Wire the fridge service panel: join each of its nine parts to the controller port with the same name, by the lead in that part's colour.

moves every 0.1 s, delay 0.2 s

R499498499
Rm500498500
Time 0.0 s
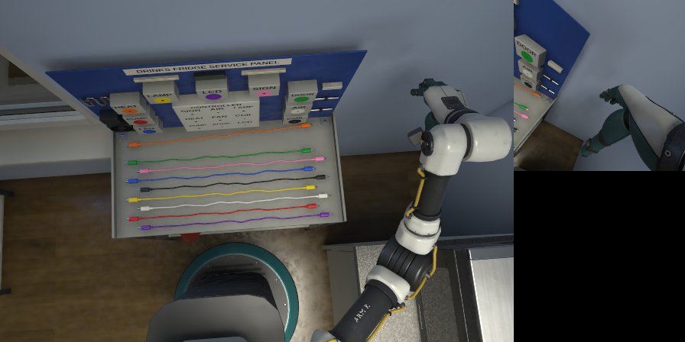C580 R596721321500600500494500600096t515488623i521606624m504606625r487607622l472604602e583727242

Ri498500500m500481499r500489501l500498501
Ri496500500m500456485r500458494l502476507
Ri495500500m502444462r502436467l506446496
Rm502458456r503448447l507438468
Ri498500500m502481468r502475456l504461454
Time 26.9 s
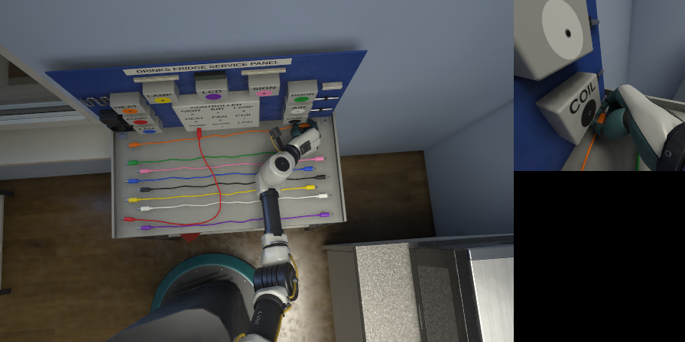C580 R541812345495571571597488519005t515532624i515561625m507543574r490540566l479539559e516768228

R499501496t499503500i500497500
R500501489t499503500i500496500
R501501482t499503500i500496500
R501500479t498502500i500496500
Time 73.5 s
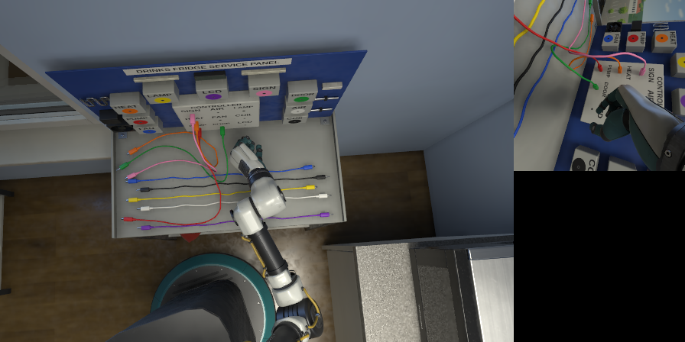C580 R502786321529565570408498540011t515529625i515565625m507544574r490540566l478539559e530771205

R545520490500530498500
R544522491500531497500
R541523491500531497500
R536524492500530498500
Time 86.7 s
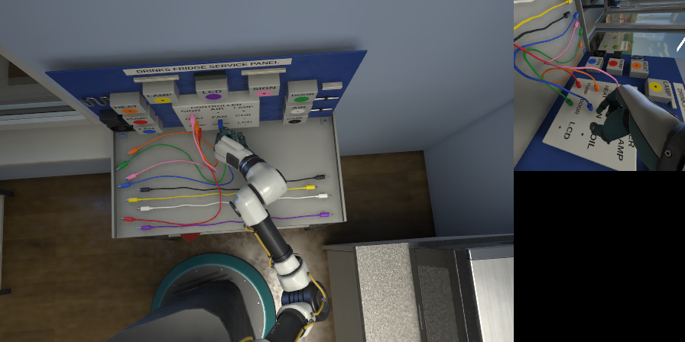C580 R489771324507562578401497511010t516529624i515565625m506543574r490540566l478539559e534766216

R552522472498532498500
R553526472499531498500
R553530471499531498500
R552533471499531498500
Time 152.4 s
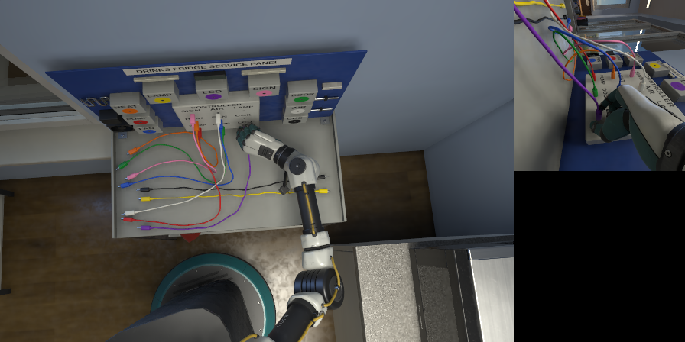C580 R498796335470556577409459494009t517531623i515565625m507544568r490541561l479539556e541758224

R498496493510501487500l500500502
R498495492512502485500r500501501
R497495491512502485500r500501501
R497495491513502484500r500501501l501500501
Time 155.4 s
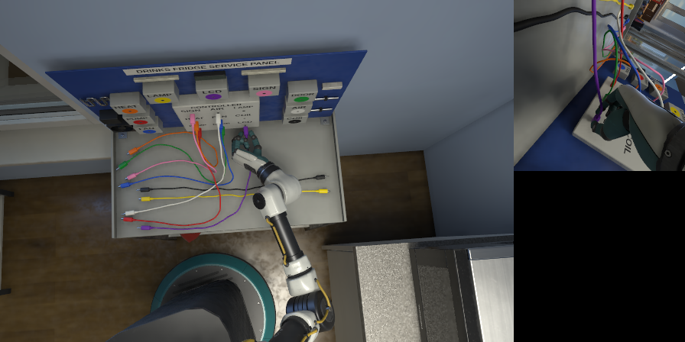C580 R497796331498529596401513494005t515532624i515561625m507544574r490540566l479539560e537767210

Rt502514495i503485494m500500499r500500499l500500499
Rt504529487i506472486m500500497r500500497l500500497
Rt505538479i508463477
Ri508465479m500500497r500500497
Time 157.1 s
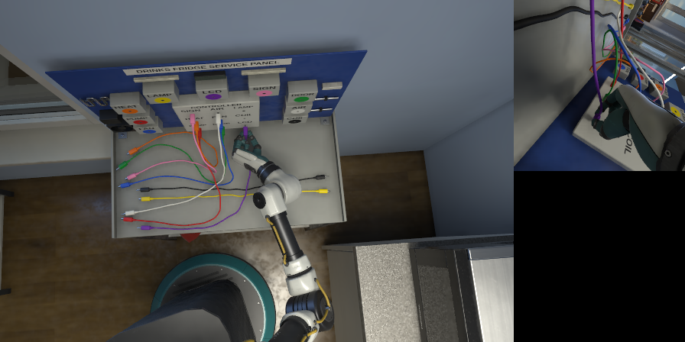C580 R497796332498529596401513494000t515537623i516558625m507545563r490542557l478541551e536767210

R500497509
R499498509
hold
hold
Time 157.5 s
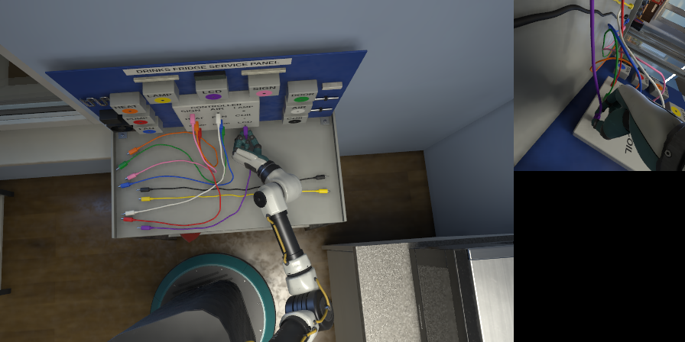C580 R497796332497530595401512493000t516537623i516558625m507545563r490543556l478542551e536767211

hold
R499497510
R499496511
R499496512
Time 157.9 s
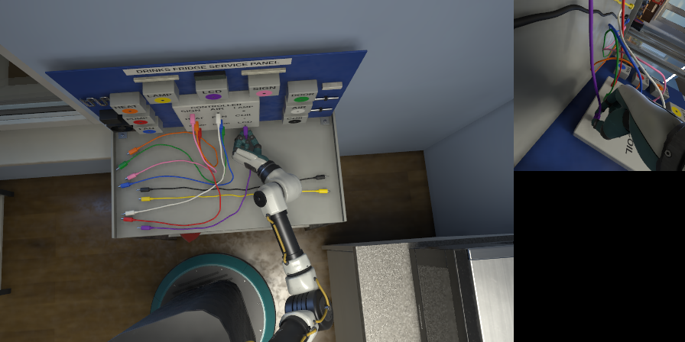C580 R497796332497530595401513493000t516537623i516558625m507545563r490543556l478542551e536767211

R499495513
hold
R499496511
hold
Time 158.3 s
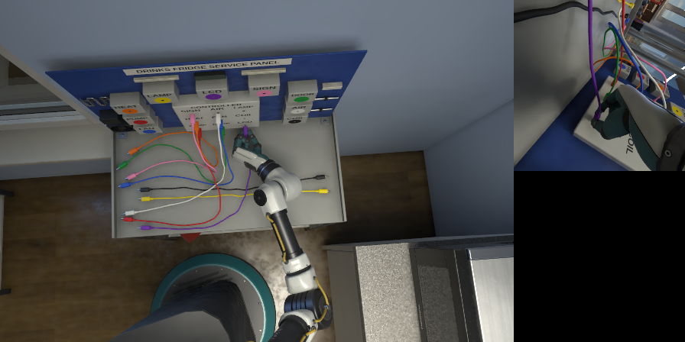C580 R497796333497530595401512493000t517537623i516558625m507545563r490543556l478542551e535767212

R501498504
hold
R500498505
hold
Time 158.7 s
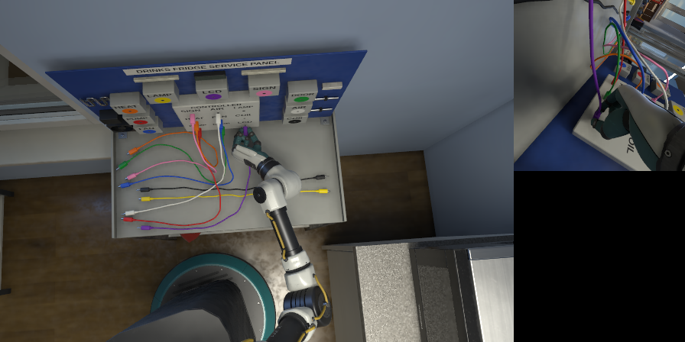C580 R497796334497529596401512493000t517537623i516558625m507545563r490543556l478542551e535767213

hold
R500499506
R500499507
R500498507
R500498508
hold
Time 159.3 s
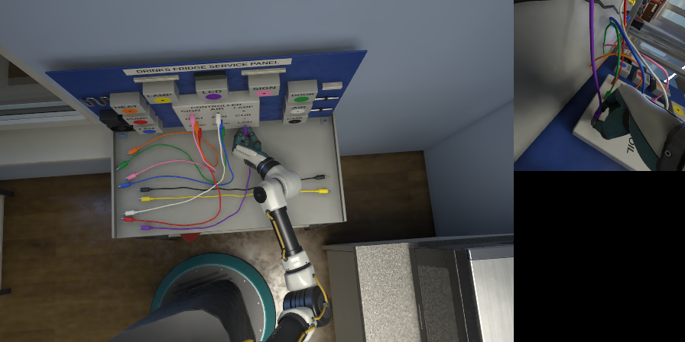C580 R497796334497529596401512493000t517537623i516558625m507545563r490543556l478542551e535767213

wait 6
R500498504t501519492i504480491
R499499501t500501500i500499500
R499499500t500498500i499502500
R499500498t500496500i497503500
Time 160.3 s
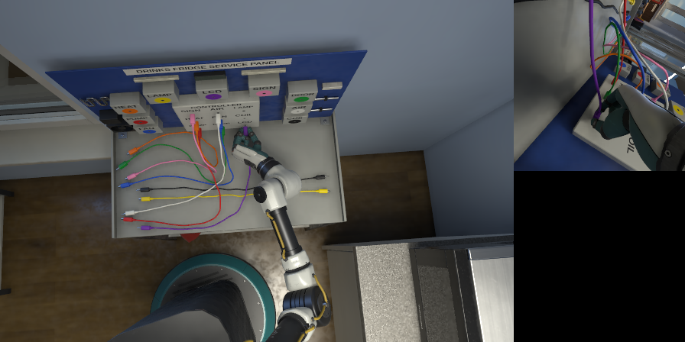C580 R497796334497529596401512494000t517537623i517558625m507545563r490543556l478542551e535767213

R499499493t501496500i499503500
R499499488
R500498485t500497500m500500502r500499502l500499501
R500498487t498498501i499501500m500498504r500499504l500499504
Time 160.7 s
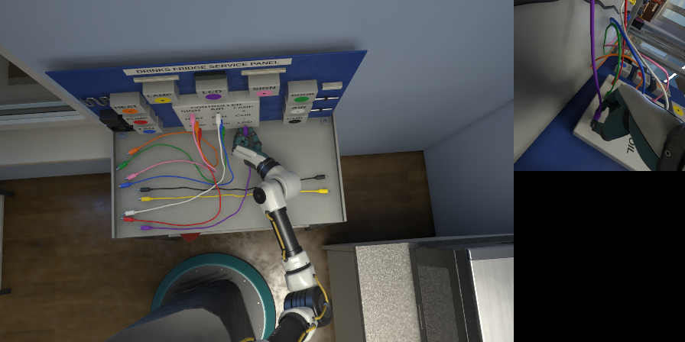C580 R497796334498529596401513494005t517533623i516561625m507545563r490543556l478542551e536767212

R499498492i499501500m500497506l501498506
Rt498499501i499501500m499499506r500499506l501499504
Ri500501500
Rm500500503r500500503l500500502
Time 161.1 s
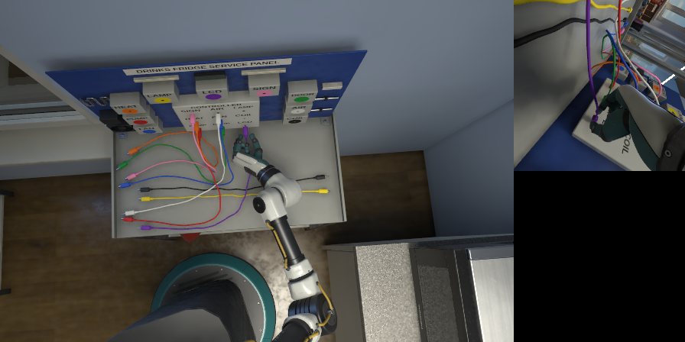C580 R497796329498529596401513494008t516530624i515563625m507543567r490541559l478540554e538767208

Rm500500502r500500502
Rt500506500i501494500m500501504r500500503l501499503
hold
Rt500506500i500494500
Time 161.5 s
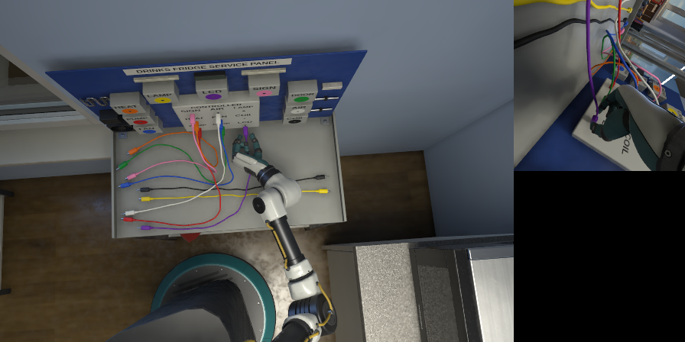C580 R497796329498529596401513494009t515529625i515565626m507543571r490541564l478540557e538767207

Rt500506500i500494500
Rt500505500i500494500
Rt500508497i501491497
Rm500500498r500500499l500500499
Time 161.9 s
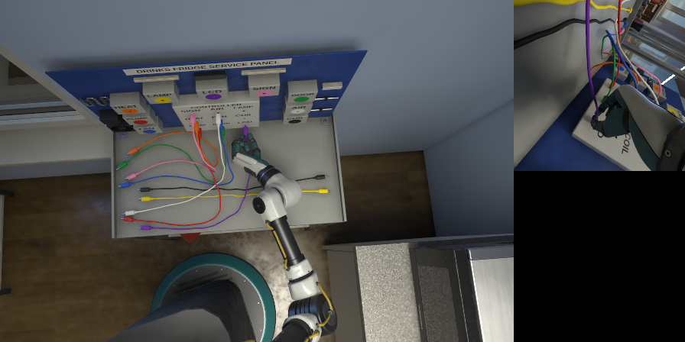C580 R497796329498529596401513494000t515536625i516558626m506544574r490541566l479539559e538767207

Rt501511497i502490497r500500498
Rm500500498l500501498
Rt501510498m500500498r500500498
hold
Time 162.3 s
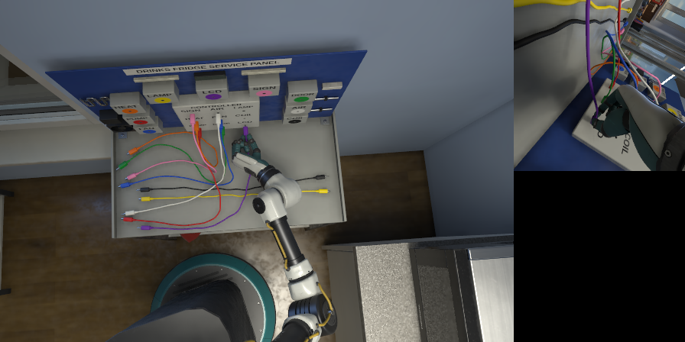C580 R497796329498529596401513494000t515538624i516555626m506544573r490541565l479539558e538767207

R499499501t500510496i501489496
Rt501512496i502488496m500500499r500500499l501500499
Ri502487495
R499499502t501514496i502486495r500500499
R499499504t501515495i502485494m500500499
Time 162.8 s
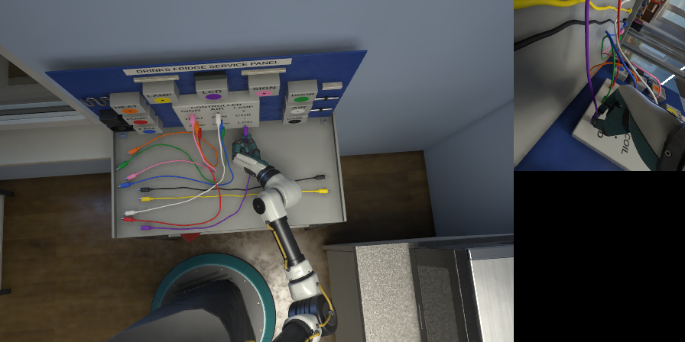C580 R497796329498529596401513494000t515539625i517555626m506544571r490541563l479540557e538767207

R499499506t502516494i503484494r500500499
R499499508t502517493i503483493
R499498509t502518493i503482493l500500499
R499498511t502519493i503481492m500500499r500501499
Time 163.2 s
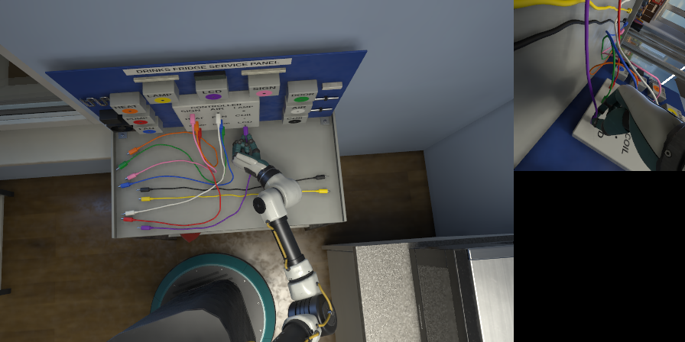C580 R497796329498529596401513494000t515539625i517555626m506544570r490541562l479540556e538767208

R499498512t502520492i504480491
R499499513t502522492i504479491
Rt501517494i503483494
R499498513t501512496i502489496
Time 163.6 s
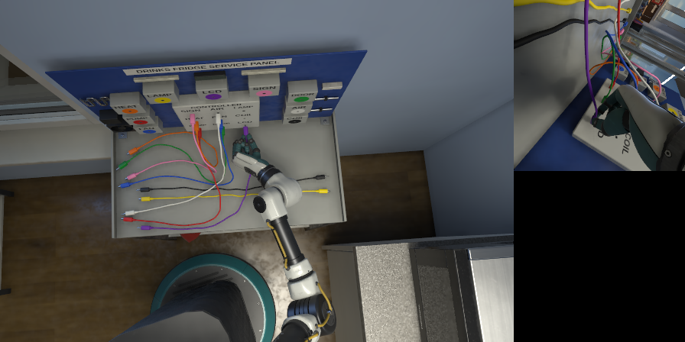C580 R497796329497530595401513493000t515539624i516554626m506544569r490541561l479540555e537767209

Rt500509497i501491497m500500501l500500501
Rr500499501
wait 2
R499497514
R499497515
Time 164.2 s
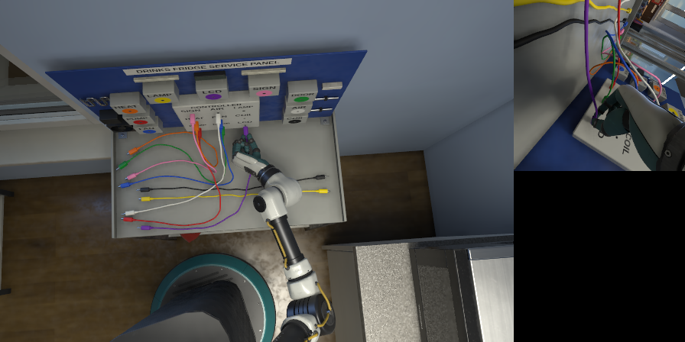C580 R497796329497530595401512493000t515538625i516554626m506544570r490540562l478540556e537767209

R499497516
R499498517
hold
hold
hold
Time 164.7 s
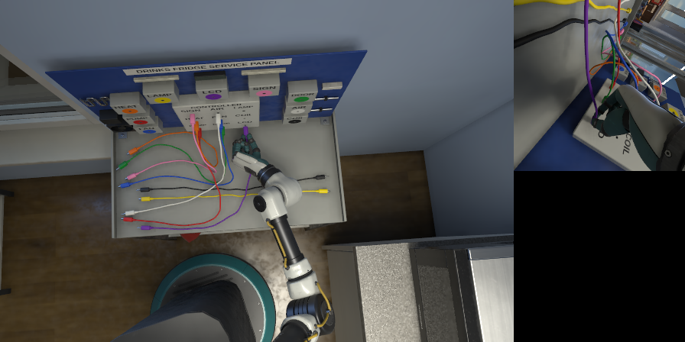C580 R497796329497530595401512493000t515538625i516554626m506544570r490540562l478540556e537767210

R500497518
R500497519
R500497520
hold
R499501503500500500500
hold
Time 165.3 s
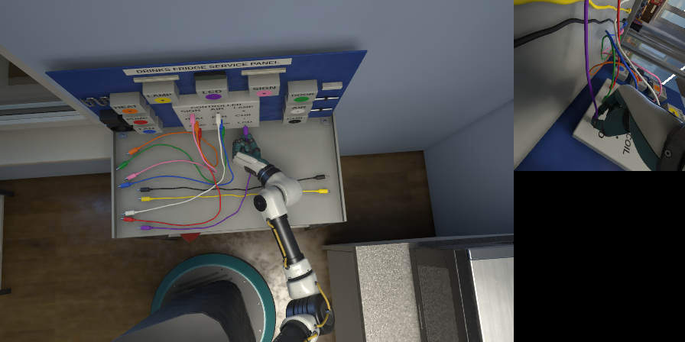C580 R497796329497531595401512493000t515538625i516554626m506544570r490540562l478540556e537767210

hold
hold
hold
R498499507
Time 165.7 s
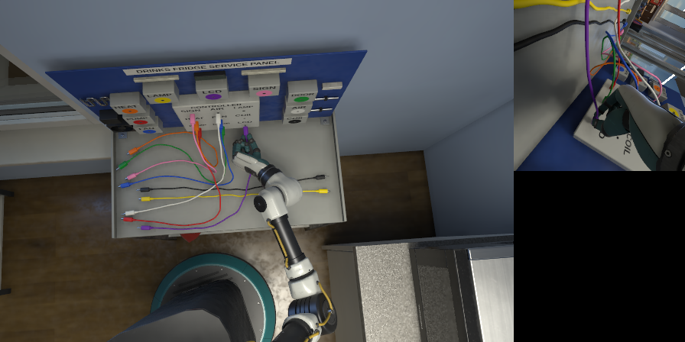C580 R497797329497531595401512493000t514538625i516554626m506544570r490540562l478540556e538767209

R498498517
R498497526501500500500
R498496528
R499497528
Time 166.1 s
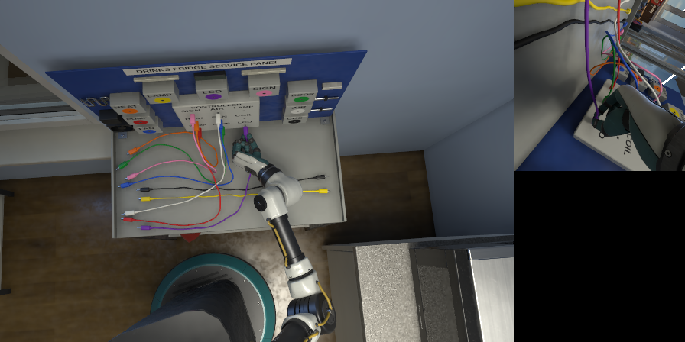C580 R497796329497531595401512493000t514538624i516554626m506544570r490540562l478540556e537767209

R498503505499500500500
hold
R498503506
hold
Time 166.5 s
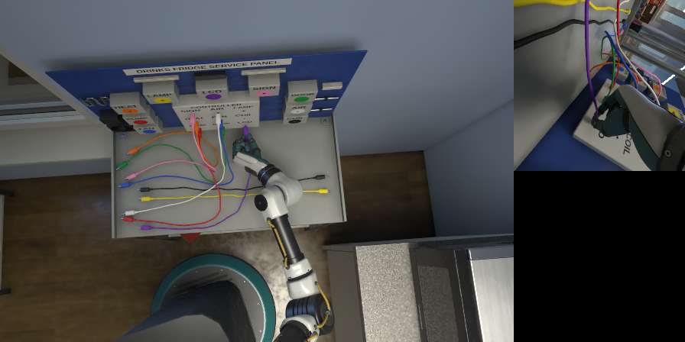C580 R497797329496531595401512492000t514537625i516554626m506544570r490540562l478540556e536767211

hold
R497498506
hold
R498498505t502510498i501493498m500500501r500500501l501500501
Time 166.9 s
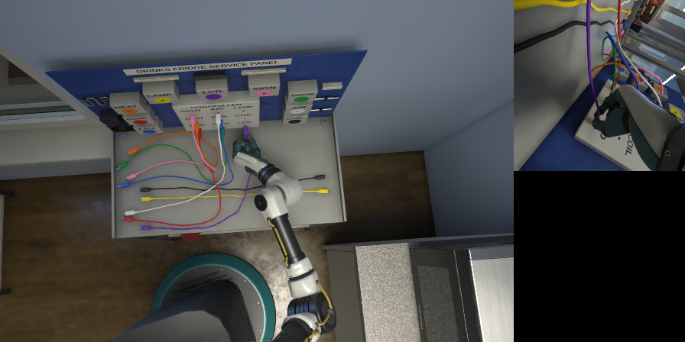C580 R497797329496532595401512492000t513537625i516554626m506544570r490540562l478540556e537767209

R498499504502500500500t501504499i501497499l500500501
R498499503503501500500t500499500i500501500m500500499r500500499l500500499
R498498502503501500500t500497500i500502500m500500499r500500499l500500499
R498497501t500495500i499504500
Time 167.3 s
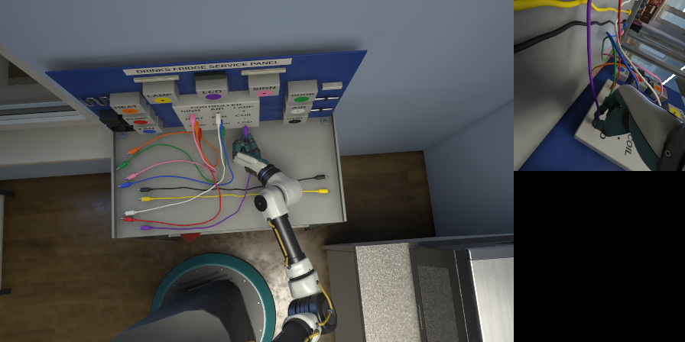C580 R497797329497531595401512493000t513537625i516554626m506544570r490540563l478540557e538767209

R498496502t500490499i498511499m500500502r500500501l500500501
R498495502t501491499i498512499r500500502l500500502
R498495502t502495499m500500502
Rt502500500i500502500m500500502r500500502l500500502
